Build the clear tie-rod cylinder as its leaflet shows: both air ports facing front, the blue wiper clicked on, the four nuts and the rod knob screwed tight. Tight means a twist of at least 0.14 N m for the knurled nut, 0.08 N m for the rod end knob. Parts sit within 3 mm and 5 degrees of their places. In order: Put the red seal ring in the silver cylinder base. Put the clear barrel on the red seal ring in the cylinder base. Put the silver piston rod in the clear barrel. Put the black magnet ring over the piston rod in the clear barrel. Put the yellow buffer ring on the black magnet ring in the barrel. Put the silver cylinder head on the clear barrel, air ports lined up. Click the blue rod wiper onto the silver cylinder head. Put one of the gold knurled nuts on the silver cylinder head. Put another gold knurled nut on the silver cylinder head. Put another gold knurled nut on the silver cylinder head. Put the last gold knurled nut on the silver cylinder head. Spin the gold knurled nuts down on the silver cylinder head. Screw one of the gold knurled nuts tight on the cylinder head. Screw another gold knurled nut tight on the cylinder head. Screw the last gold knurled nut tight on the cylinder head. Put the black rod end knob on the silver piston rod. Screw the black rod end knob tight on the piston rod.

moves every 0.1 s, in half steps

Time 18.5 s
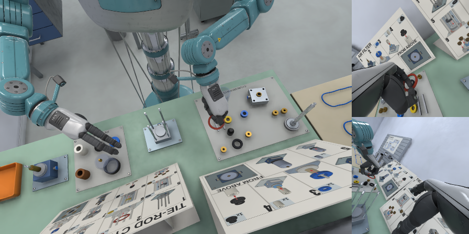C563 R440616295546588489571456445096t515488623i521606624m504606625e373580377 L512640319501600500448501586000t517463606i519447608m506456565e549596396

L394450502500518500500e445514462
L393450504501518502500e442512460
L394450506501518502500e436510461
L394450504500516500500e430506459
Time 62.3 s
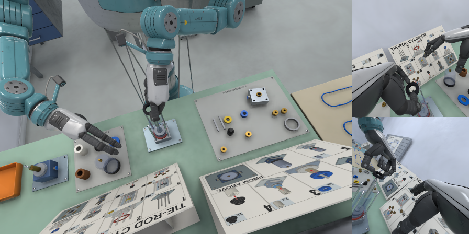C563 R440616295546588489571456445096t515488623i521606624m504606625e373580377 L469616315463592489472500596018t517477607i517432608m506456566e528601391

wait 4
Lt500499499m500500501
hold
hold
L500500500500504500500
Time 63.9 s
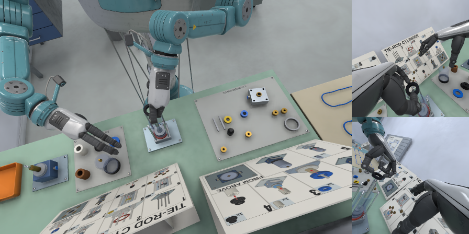C563 R440616295546588489571456445096t515488623i521606624m504606625e373580377 L469617315461592495488500599018t517477607i517432608m506456568e533600389

L502542499
L500548500
L498544501
L498538501
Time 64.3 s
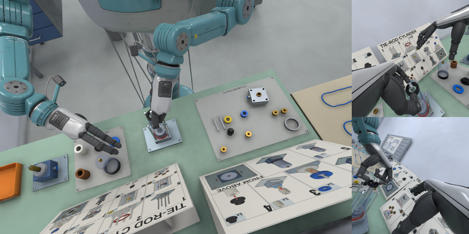C563 R440616295546588489571456445096t515488623i521606624m504606625e373580377 L469626315461592496489500599018t517477607i517432608m506456568e534600393

L499532498
L499518498
L500506500
hold
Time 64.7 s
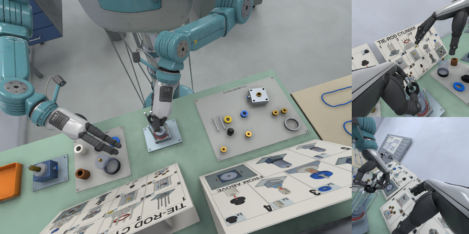C563 R440616295546588489571456445096t515488623i521606624m504606625e373580377 L468630315461592496489500599018t517477607i517432608m506456568e534601394

hold
Li501503499
Lt500499500i500501500
Lt500501500i500499500
Lt500502500i500498500
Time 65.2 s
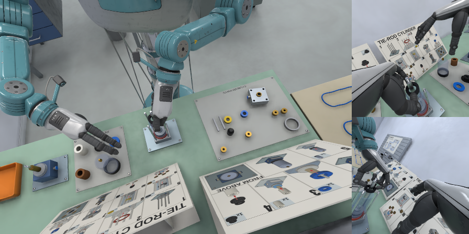C563 R440616295546588489571456445096t515488623i521606624m504606625e373580377 L469630315461592496489500599018t517477607i517432608m506456568e534601394

Lt500503500i500497500
Lt499507500i499492499m500500503
Lt499505500m500501505
hold
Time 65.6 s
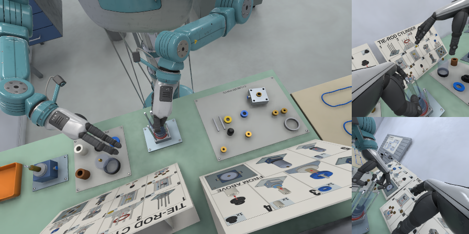C563 R440616295546588489571456445096t515488623i521606624m504606625e373580377 L469630315461592496489500599027t516483607i516425607m506456570e534601394

Lt500501500m500500503
Lm500500502
hold
hold
L503484501t500498500e506496490
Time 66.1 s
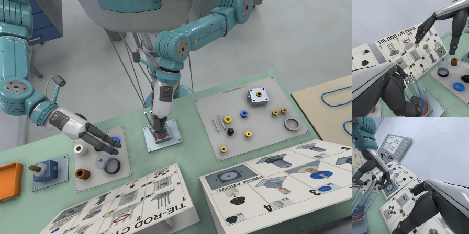C563 R440616295546588489571456445096t515488623i521606624m504606625e373580377 L469630315461592496489500599029t516484607i516423607m506457574e534601394

L510470502t500496499i500504499m500500499
L539484507500492500500t500498500i500502501m500500501
L572512513500482500500t500497500i500503500m501500500
L595534520500478500500t501492498i501508498m500500497
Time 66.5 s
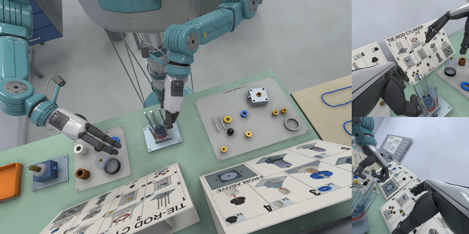C563 R440616295546588489571456445096t515488623i521606624m504606625e373580377 L479629317462592493481500598024t516480606i516426607m506457574e539600397

L600546521500476500500t501500500i500500501m500500501
L601550523500476500500i500498501m500500501
L599550524500476500500e544482561
L597550523499476498500e537480555
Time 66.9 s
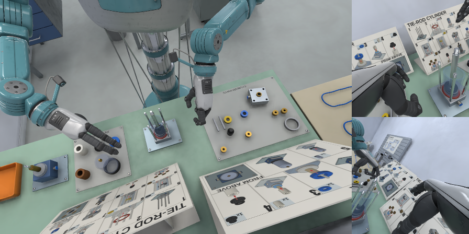C563 R440616295546588489571456445096t515488623i521606624m504606625e373580377 L500639321463592486464500593024t517480606i517426608m506457574e549597410

L596552521499476498500
L597554521500476500500
L597552521500476500500
L591546521502478499500
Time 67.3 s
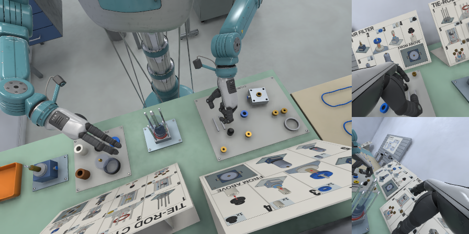C563 R440616295546588489571456445096t515488623i521606624m504606625e373580377 L520649325466592480449500586024t517480606i517426608m506457574e554593421

L580540521501480497500
L558530513499484498500
L534518505500490500500
L514508502500496500500
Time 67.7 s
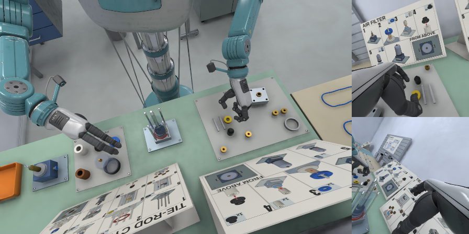C563 R440616295546588489571456445096t515488623i521606624m504606625e373580377 L531655328468592478441499581024t517480606i517426608m506457574e554592426

L504502500
hold
hold
hold
L498514496
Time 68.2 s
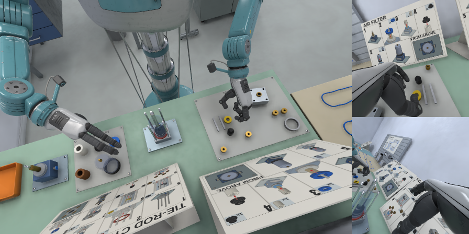C563 R440616295546588489571456445096t515488623i521606624m504606625e373580377 L531655328469592477441500581024t517480606i517426608m506457574e554592426

L497530495
L496544496e483512488
L496550497e480512487
L496542497e481512489
